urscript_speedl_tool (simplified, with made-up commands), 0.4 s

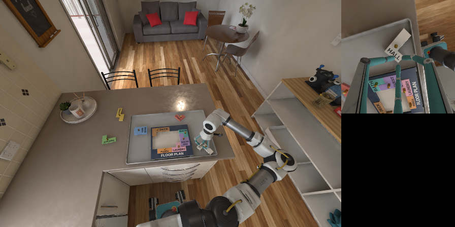R 224 894 389, -1 100 0, -64 -1 -77, 25, tips 0 -19 199, 17 9 200, -16 10 199. Base. Camera 962, 0 80 60, 100 0 0

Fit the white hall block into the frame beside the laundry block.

speedl(in_tool([0.039, -0.040, 0.022, 0.01, 0.01, 0.11]), a=5)
rq_move(218)
set_thumb([0.000, 0.000, 0.000])
set_index([0.000, 0.000, 0.000])
set_middle([0.000, 0.000, 0.000])
set_base([0.000, 0.000, 0.000])
